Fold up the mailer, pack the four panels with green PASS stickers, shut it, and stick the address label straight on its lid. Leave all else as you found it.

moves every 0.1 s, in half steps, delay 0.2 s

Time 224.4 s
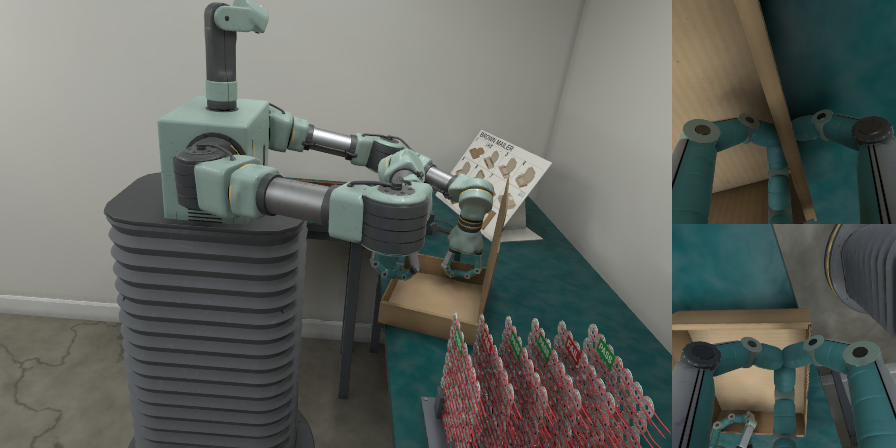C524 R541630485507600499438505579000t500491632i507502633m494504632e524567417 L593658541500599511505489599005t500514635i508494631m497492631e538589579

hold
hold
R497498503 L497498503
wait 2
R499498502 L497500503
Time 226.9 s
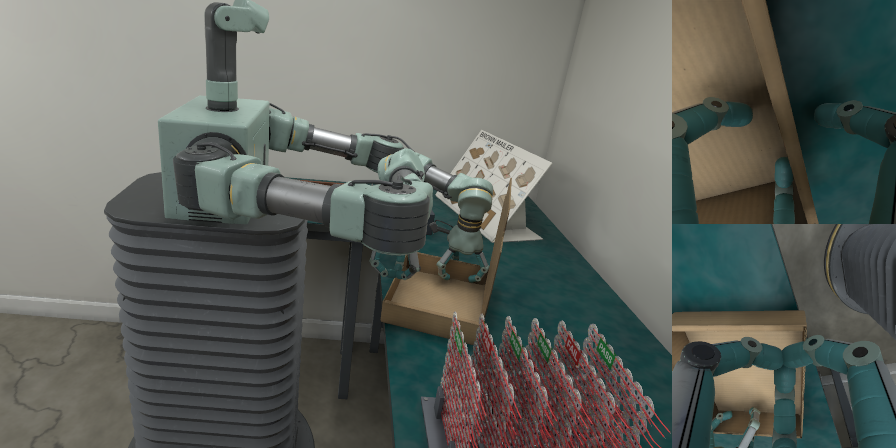C524 R541630485507600499438505579000t500491632i507502633m494504632e524567417 L593658542501599511505489599058t500536638i532481638m467481639e538589580

L485470499492542502500
L482462502490538502500
L478444511486524503500
L470428521486510503500
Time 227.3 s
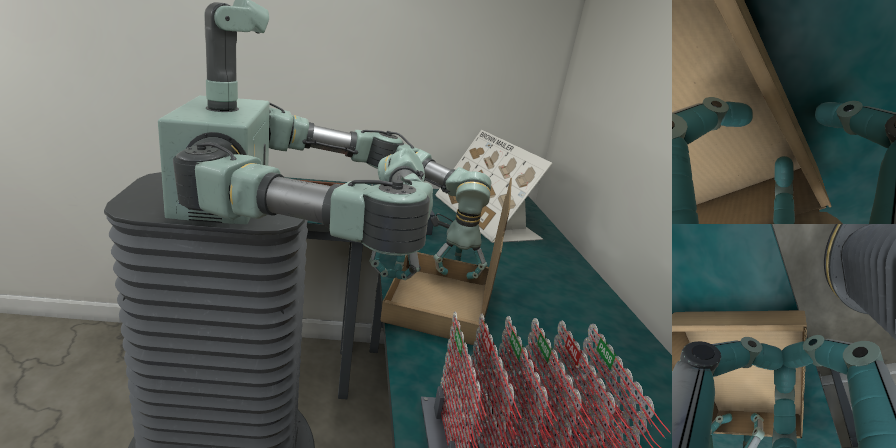C524 R541630485507600499438505579000t500491632i507502633m495504632e524567417 L591653541501600506528494596058t500537639i532481638m468481639e538586585

L461420534
L459432534
L473458523
Rm504499498 L486482510
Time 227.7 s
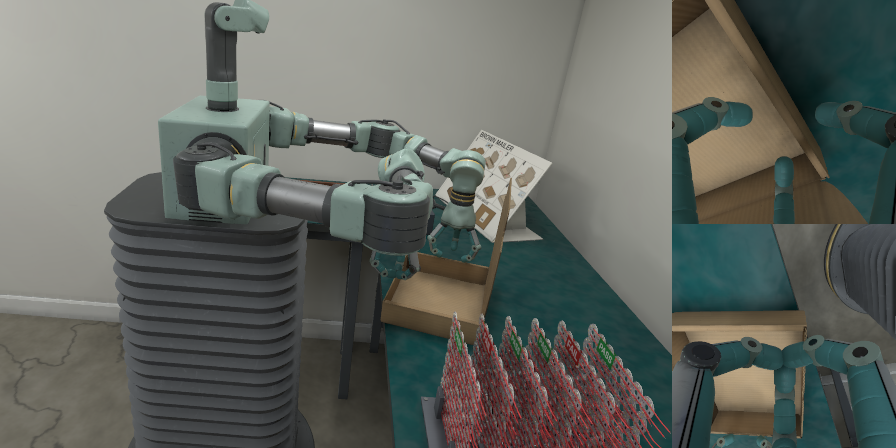C524 R541630485507600499438505579000t500491632i507502633m494504632e524567417 L586641546500600500532500595058t500537639i532481638m468481639e536580597

hold
hold
hold
R495500505500496502500t500501500i498500499m501500499 L487498499500508500500
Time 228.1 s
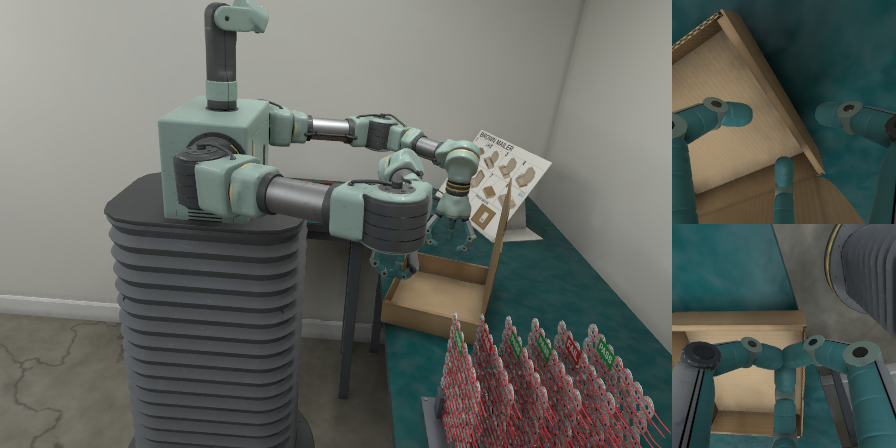C524 R541630485507600499438505579000t500491632i507502633m495504632e524567417 L585639547500600500532500595058t500537639i532481638m468481639e536579598

R492502508500492502500t500491502i507505501m491505501 L477498497500520500500
R491504512500486502500t500480503i519512502m480512502 L466498494500532500500
R489506515499484502500t500476502i522514501m477513501 L459498493500540500500
R488510517499480504500t500484500 L455498492500544500500
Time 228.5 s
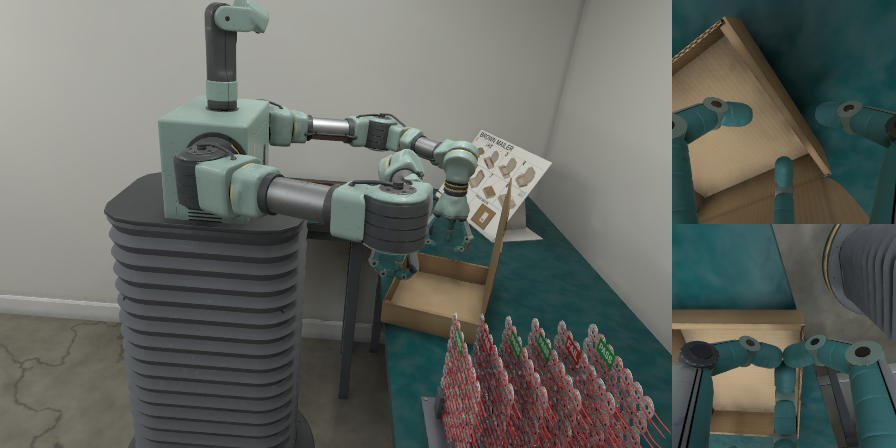C524 R541631486506600500435504576016t500482634i514507633m487508633e524567418 L582639547500600500541500591058t500537639i532481638m468481639e535578600

R488512519499478504500i508505500 L454498497500546500500
R489514521501478504500m497501500 L456500496500546500500
R489516521501478504500 L458500496500546500500
R489518521501476504500 L458500498500546500500
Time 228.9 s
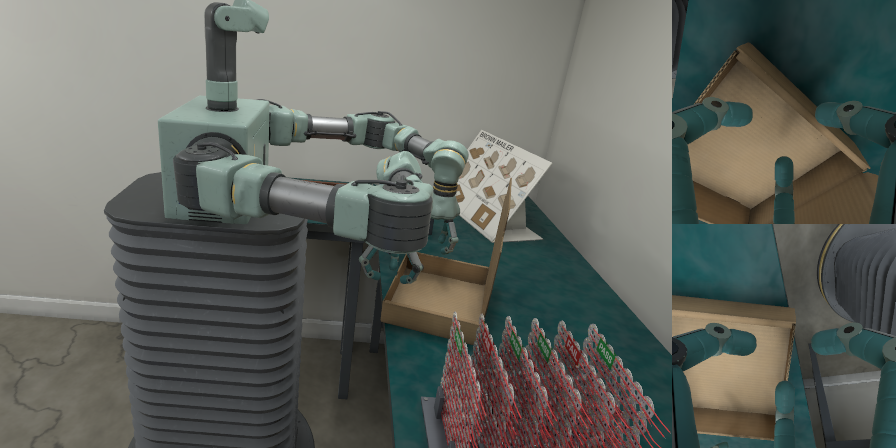C524 R539633490504600500426503567052t500466634i529516634m471518634e526568421 L574639546500600500564500577058t500537639i532481638m468481639e534578604

R491518521499476504500 L460500497500546502500
R492520520499476504500t500501500i499500500m501499500 L461500499500546502500
R495522522501476504500 L463502499500544502500
R497524521500476502500 L463502501498544500500
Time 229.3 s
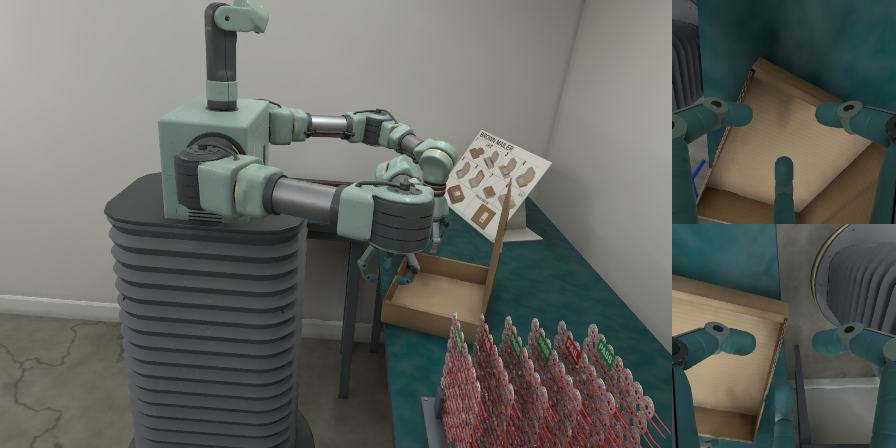C524 R538637493501600500417501556051t500467634i529516634m471517634e528570424 L568640545500600501583500556058t500537639i532481638m468481639e533577606

R500524518500476500500 L465502500498544500500
R502524518500478500500 L467502500500546500500
R504526518500478500500 L469502499500546500500
R506532515500480500500 L469504499500546500500
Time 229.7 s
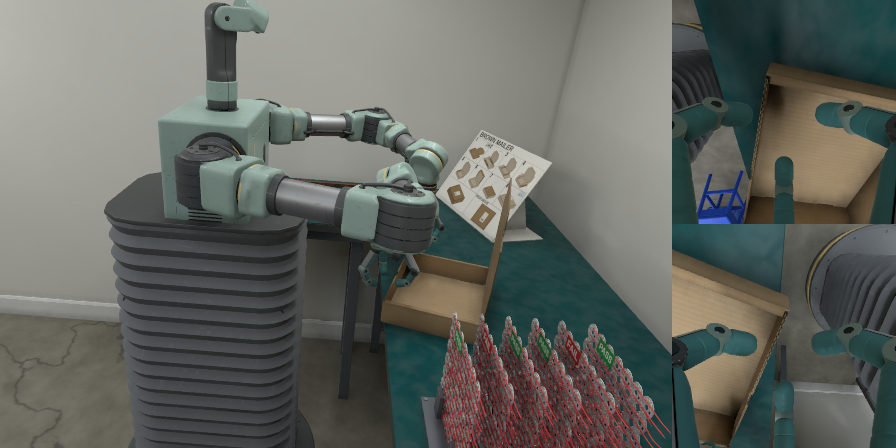C524 R538641497500600500410500543050t500467634i529516634m472517633e529572428 L562641545500600500595500532058t500537639i532481638m468481639e532576609

R505536511500484500500 L471504499500546500500
R502536508 L473506500500546500500
R501532504 L475508500500546500500
R500530500 L476512502500544500500
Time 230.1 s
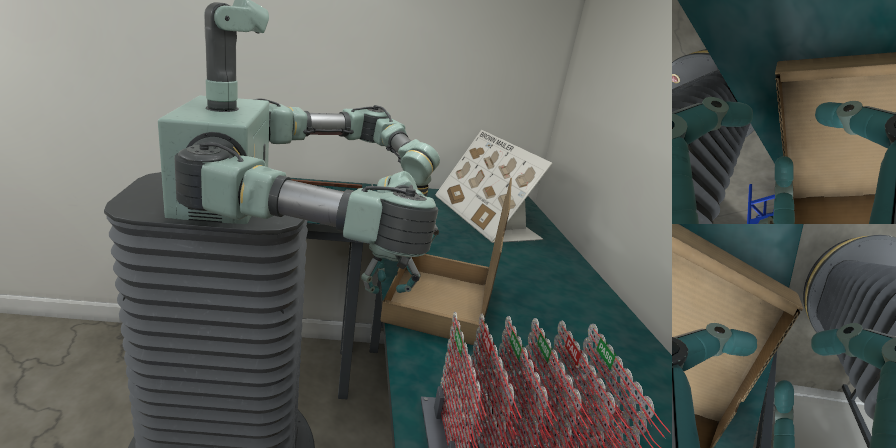C524 R539648499499600500406499534050t500467634i529516634m472517633e530576431 L557642545500600500600500504058t500537639i532481638m468481639e531575610

R502528500 L478518501500544500500
R503520497 L482530502500540500500
R505514497 L486542503500534500500
R507508496 L488544503500522500500
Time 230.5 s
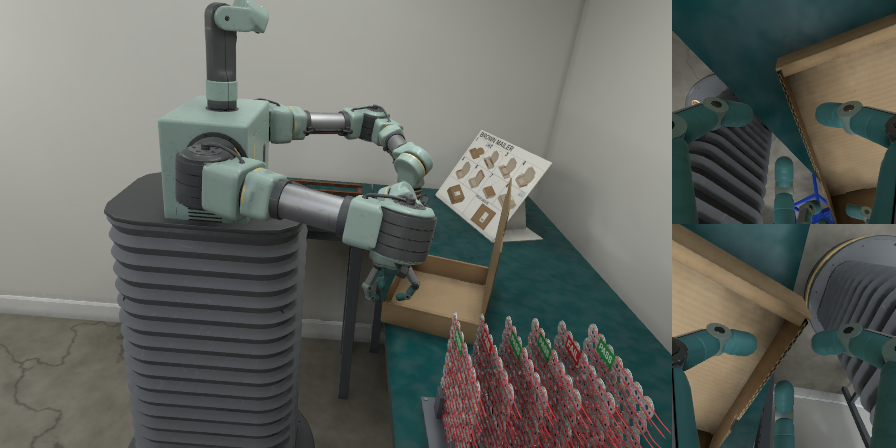C524 R539653499499600500406499534050t500467634i529516634m472517633e530579432 L553645546500600500597500477058t500537639i532481638m468481639e531575611

R507506496 L490540502500512500500
R507504496 L486528501
R505502497 L484518502
hold
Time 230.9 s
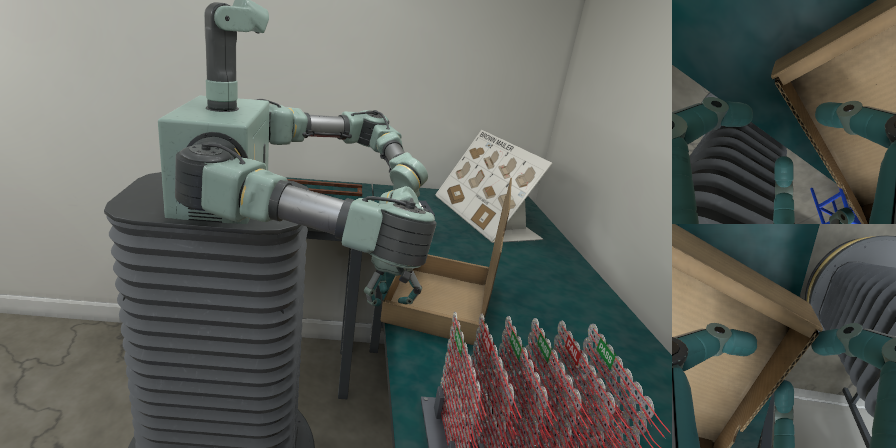C524 R541655499499600500406499534050t500467634i529516634m472517633e530580431 L552653546500600500594500467058t500537639i532481638m468481639e530580612

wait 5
L498496499
hold
hold
R506496490500494500500 L498496490500494500500
R516496482500488500500 L498498482500490500500
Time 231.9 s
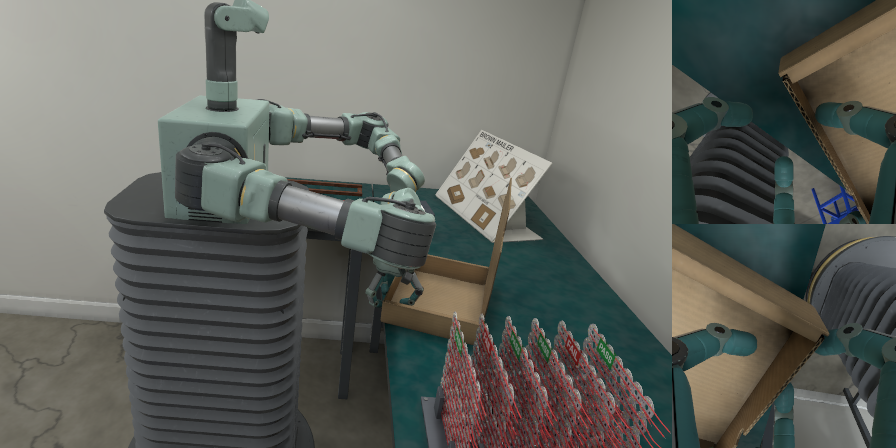C524 R542655499500600500406499534050t500467634i529516634m472517633e530580431 L550654547500600500594500467058t500537639i532481638m468481639e530580612

R523496474500484500500 L498498476500486500500
R525498474502484500500 L498498476500484500500
R525498474502484500500 L498496476500484500500
R525498476500484498500 L496498476500484500500
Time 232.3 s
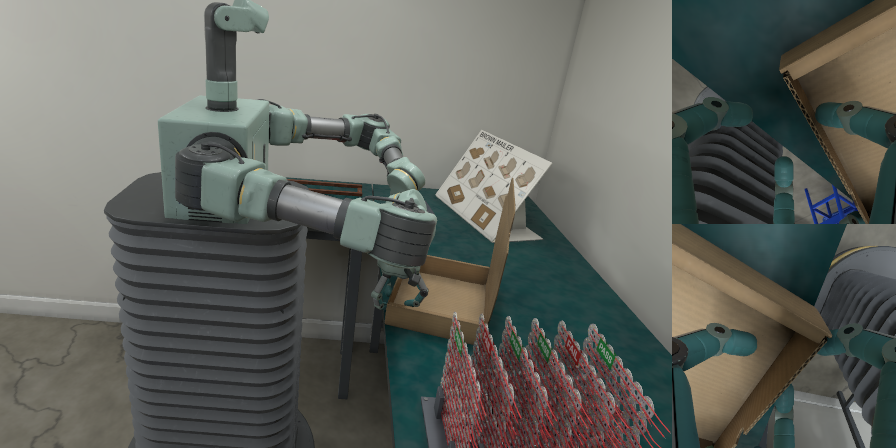C524 R545655495499600500404499526050t500467634i529517634m472517633e529579429 L550654543500600500596500474058t500537639i532481638m468481639e531581609

R525498476500484498500i500499499 L496498476500484500500
R523498476500484500500 L496498476500484500500
R523498476500484500500 L496498476500484500500
R525496476500484500500 L496498476500484498500
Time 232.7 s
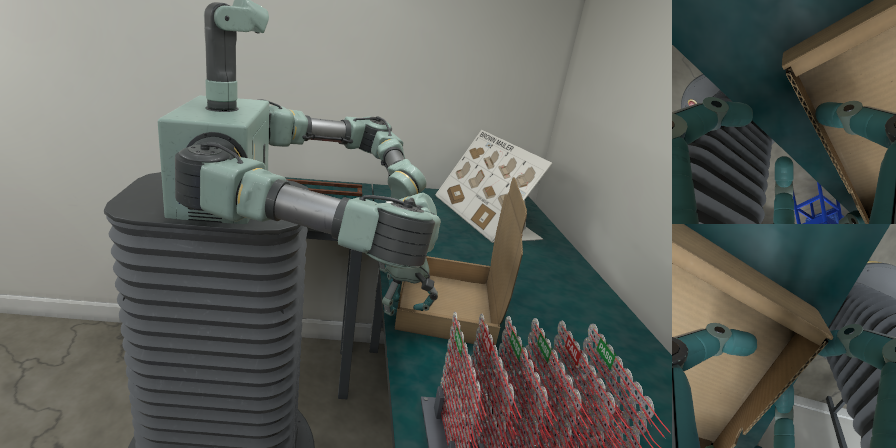C524 R550655491500600501401500517050t500467634i528517634m472517633e528578426 L550654539499600500599501483058t500537639i532481638m468481639e533582606

R525496476500484500500 L496498476500484498500
R523496476500486500500i500498500 L497498478500486500500t500499499
R515498484 L496498484500490500500
Ri500498500
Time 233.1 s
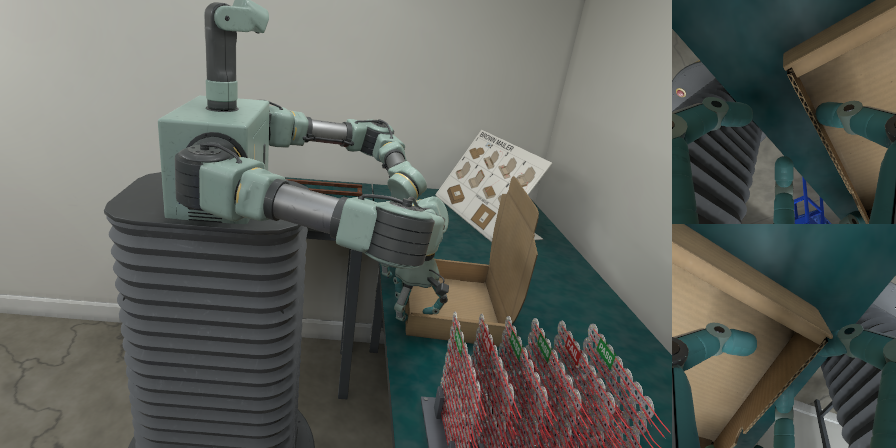C524 R554655487499600501400499507050t500467634i529517634m472517633e528576424 L550654535500600500600500493058t500537639i532481638m468481639e534584602

R500498498500498498500 L498496499
Ri500499500
hold
R498498500500500500500
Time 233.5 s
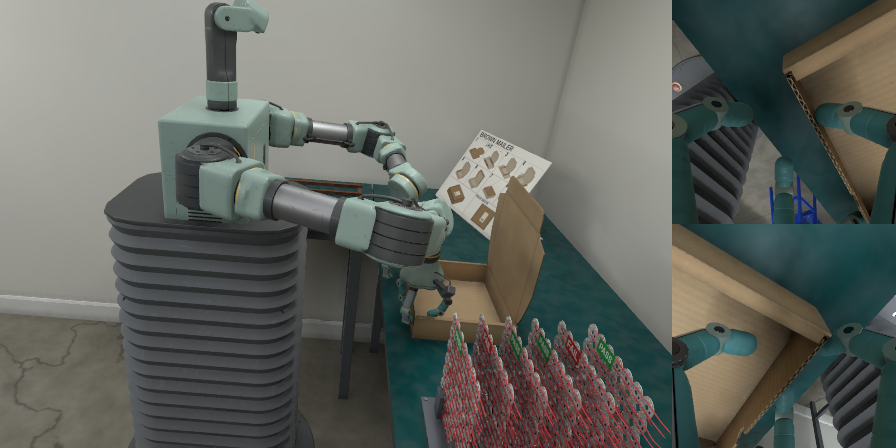C524 R555655486500600500400500505050t500467634i529516634m472517633e527576424 L550654534500600500600500495058t500537638i532481638m468481639e534584602

hold
R494494501 L502494501
R486486501500502500500 L509486502500502500500
R480462501i500500501 L511462504
R481428498i500501500e496450493 L506428509e502478500
R480404492 L496408517502506500500e498448517
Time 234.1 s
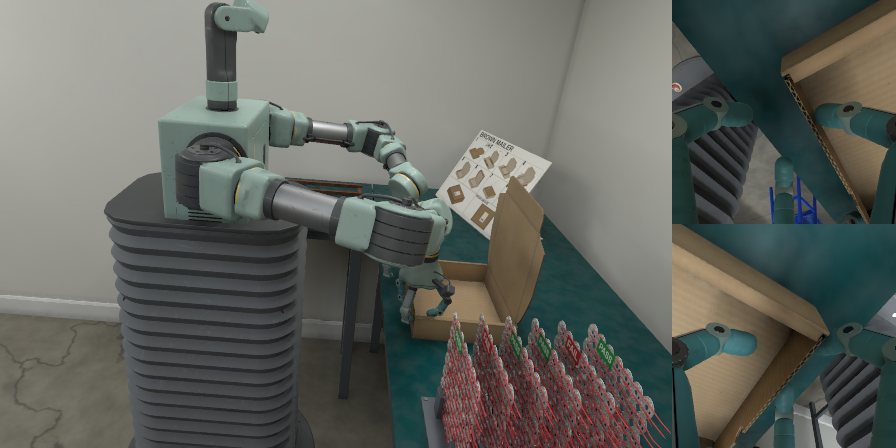C524 R554654486500600500400500506050t500467634i529515634m472517633e527575423 L551653534500600500600500495058t500537638i532481638m468481639e534582602

R476402487 L487410530500512500500e492440529
R476426485 L485434530500516500500e492442527
R483458490 L488464519e494474518
hold
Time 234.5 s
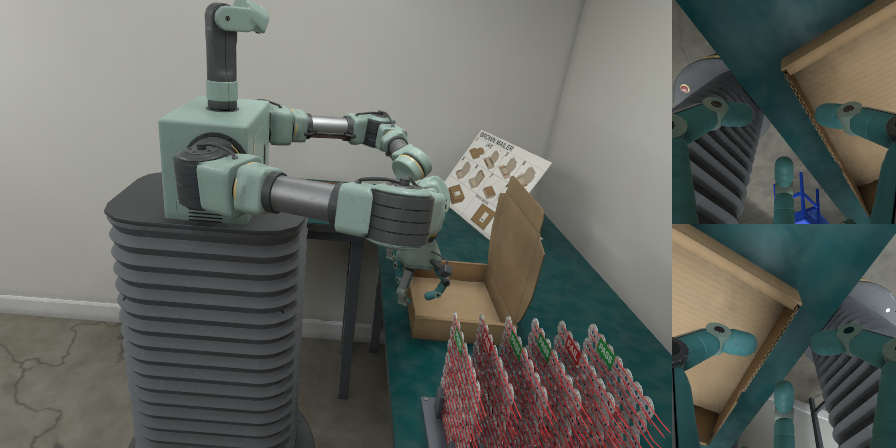C524 R551639484500600500400500506050t500467634i529516634m472517633e525564420 L551639537500600500600500490058t500537638i532481638m468481639e533573606

hold
hold
hold
L496498501t500501501
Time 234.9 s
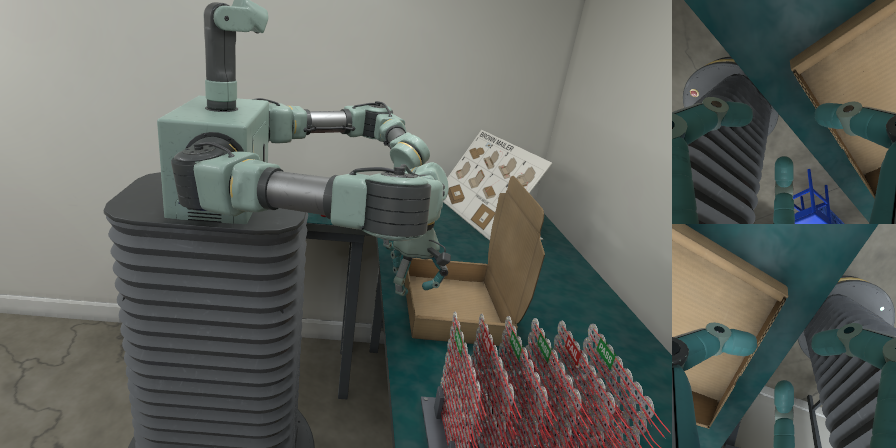C524 R550636483500600500400500506050t500467634i529516634m472517633e525563419 L550636539500600500599500487058t500537638i532481638m468481639e533572607

Lt500507504i505497504m495497503
Lt500521509i517490509m483490508
Lt500533509i528484509m472484509
Lt500535504i532482504m469482504
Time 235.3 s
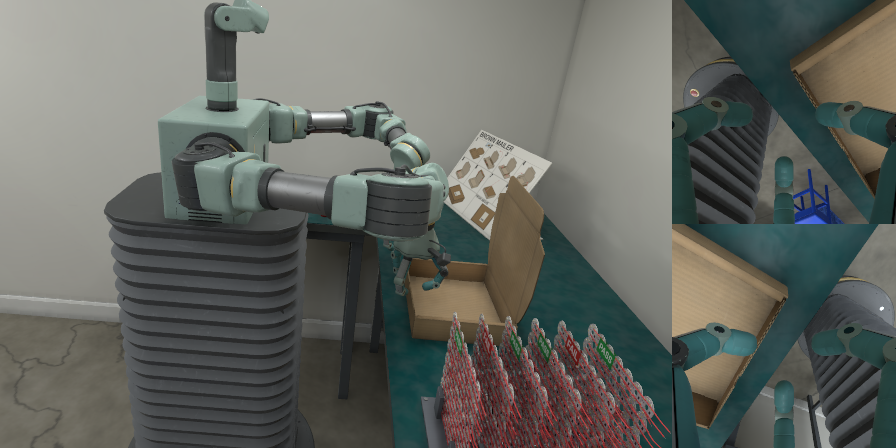C524 R549636483500600500400500506050t500467634i529516634m472517633e525563419 L550636539500600500599500487065t500541641i535480641m465480641e533572607

R498498500 Li523487500m477487500
Lt500512498i512493498
Lt500505499
hold
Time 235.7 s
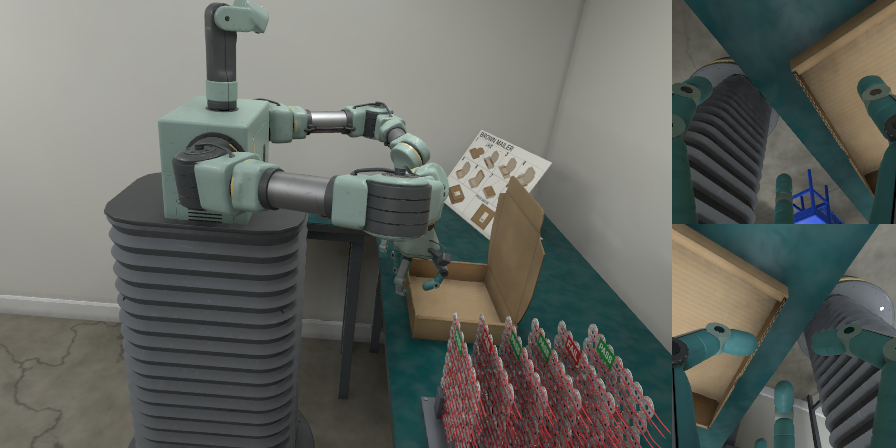C524 R550636483500600500400500506050t500467634i529516634m472517633e525563419 L550636539500600500599500487142t500579647i569460647m431460647e533572607

hold
Lt500499500
Rt500494505i505503505m495503505 Lt500499500
Rt500479513i518511513m481511513
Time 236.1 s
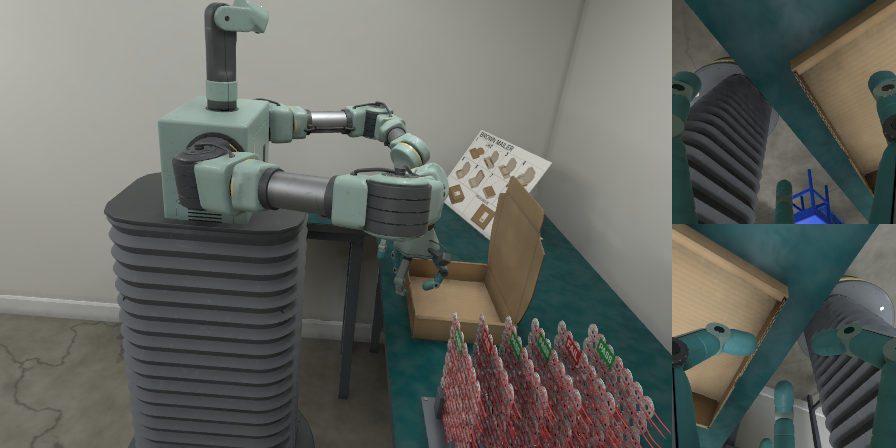C524 R550636483500600500400500506050t500467634i529516634m472517633e525563419 L550636539500600500599500487142t500583647i571459647m429459647e533572607

Rt500468513i530517513m470517513
Rt500462507i534520507m465520507
Rt500473501m477513501
Rt500483499i514508499m486508499
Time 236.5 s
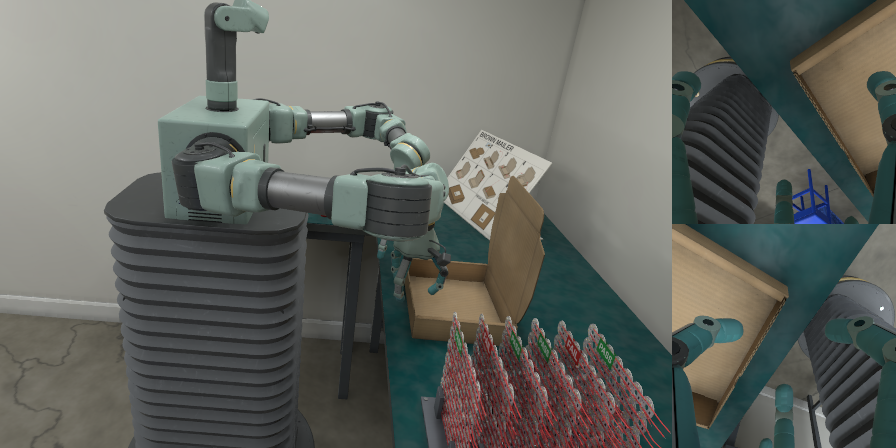C524 R550636483500600500400500506103t500441647i552530647m449530647e525563419 L550636539500600500599500487142t500582647i571459647m429459647e533572607

Rt500493499
hold
Rt500505500i496498500m504498500 L499498502t500496500i496502500m504502500
R496492499t500513500i489494500m511494500 L498496519t500488500i489506500m511506500
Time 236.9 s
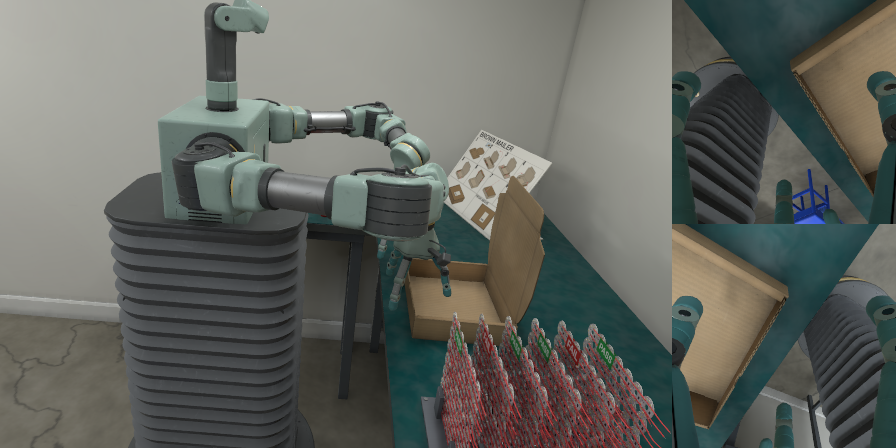C524 R550636483500600500400500506142t500418647i571541647m429541647e525563419 L550636539500600500599500487142t500582647i571459647m429459647e533572607

R495488497 L497494540500502498500t500488500i490506500
R493480496500500498500t500509499i492495499m508495499 L497492573501504496500t500490500i490506500m509505500
R490474494t500505499i492495499m509495499 L496492596501506496500t500494500i490506500m509505500
R488464491499498494500t500504500i491495500m509494500 L498490612501506496500t500495500i490506500m509505500
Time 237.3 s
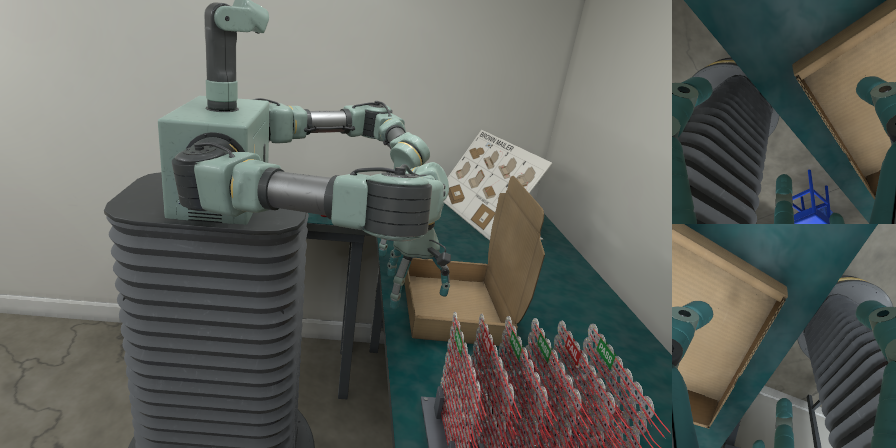C524 R549635483500600500400500506124t500431647i561535647m439535647e524562418 L550636543500600500599500486123t500570647i560465647m439465647e530571612

R485456487499498494500t500505500i490494500m510494500 L497490616499506496500t500495500i490506500m509505500
R484452483499496494500t500507500i490494500m511494500 L497490618499506496500t500494500i490506500m509505500
R484452483499498494500t500508500i490494500m510494500 L497490618501506496500t500493500i490506500m509505500
R484458485t500508500i490494500m510494500 L497490616501506496500t500492500i490506500m509506500
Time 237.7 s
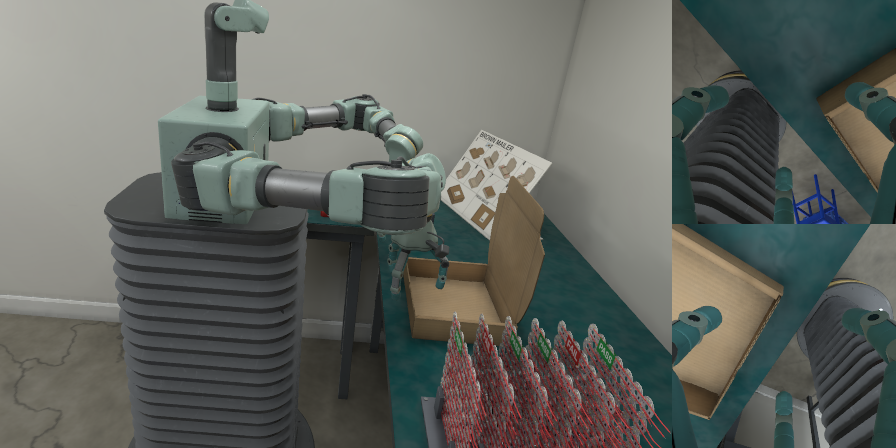C524 R548629481503600500400503505103t500437647i550529647m450529647e522557416 L550635562503600500598497482102t500563647i549472647m450471647e519569629

R487466489499498496500t500508500i490494500m510494500 L498490612501504494500t500491500i496502500m509505500
R490474492t500508500i490494500m510494500 L497492593501504496500t500491500i496502500m504502500
R493482496500498498500t500508500i489494500m510494500 L498492570t500492500m504502500
R495488495t500511500i489494500m511494500 L499494537t500500499i499500500m501501500
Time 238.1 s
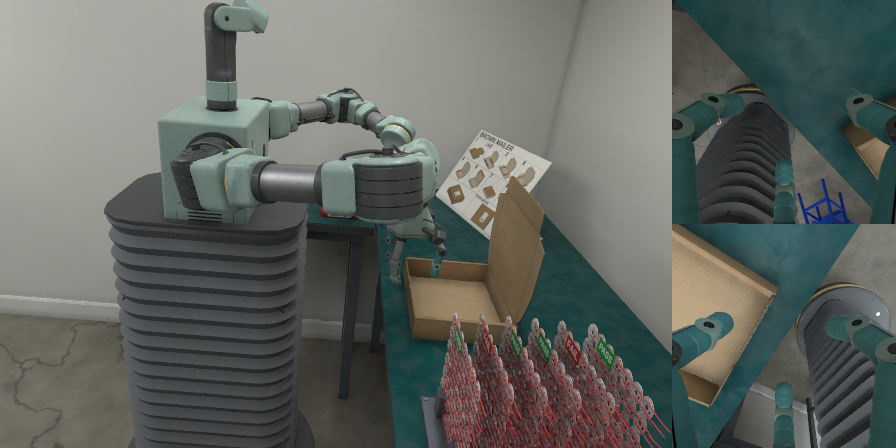C524 R545622479506600499400506504078t500447647i538522647m462522647e520553413 L550633583506600499598494479080t500553647i539477647m460477647e506568642

Rt500512500i489494500m511494500 L497496515t500492498i488507497m513508497
Rt500512500i495497500m505497500 Lt500496500i499501500m501501500
R500498498t500512500i495497500m505497500 Lt500495500m499499500
Rt500512500i496498500 Lt500499501i505497501
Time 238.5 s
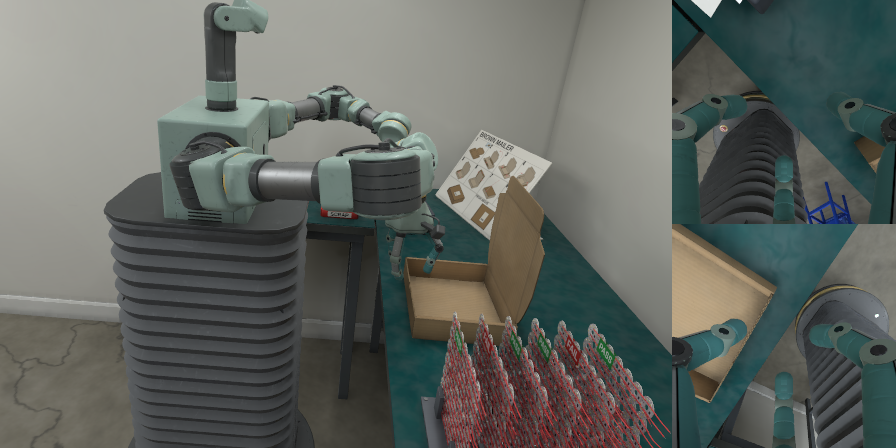C524 R545620479506600499400506503050t500460647i526515647m475515647e519552413 L550633590507600500597494478065t500545646i533481646m467481646e502568645

Rt500504499i492495498m508496498
R498496499t500502500i498499500m501499500 L498494499
R498486499t500506498i493496497m507496497e500490500 L498484499e503486497
R498470499t500517494i484491491m516490491e500476500 L498470499e503474497
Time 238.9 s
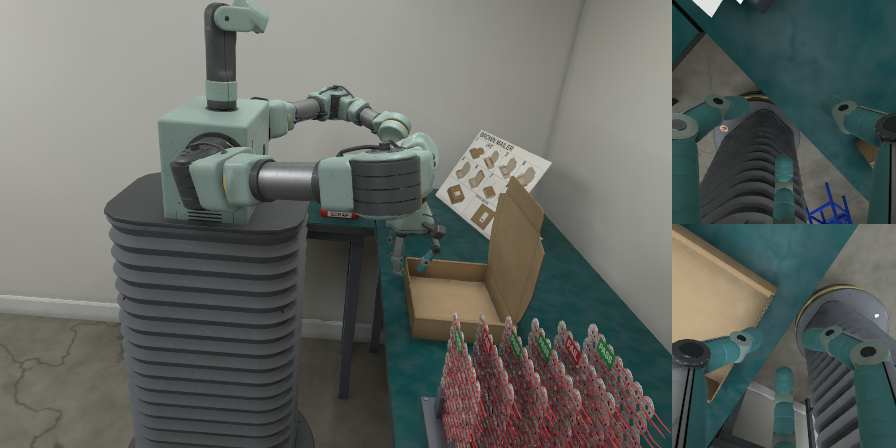C524 R545620479506600499400506503034t500471646i520511646m480512646e519552413 L550633590507600500597494478069t500543647i537479647m463479647e502568645

R498452499t500501500i501501500m499501500e500460500 L500452498e503460497
R496444499t500497502i507504503m493504503e500452500 L498444499e503452497
R496446499e500452500 L498446499e503452497
R498454499e502458501 L498452499e503456497
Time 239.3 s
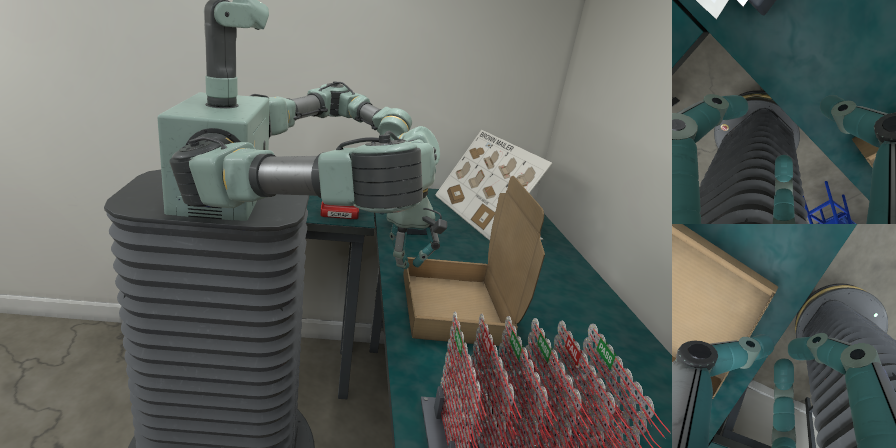C524 R545615479506600499400506503018t500479644i513508643m487508643e519546413 L550628590506600500597494478069t500543647i537479647m463479647e502562645

R498456499e502458501 L498454499e503458497
R500456498e502458501 L500454498e503456497
R498456499e502458501 L500454498e503456497
R498454499e502458500 L498452499e503456497
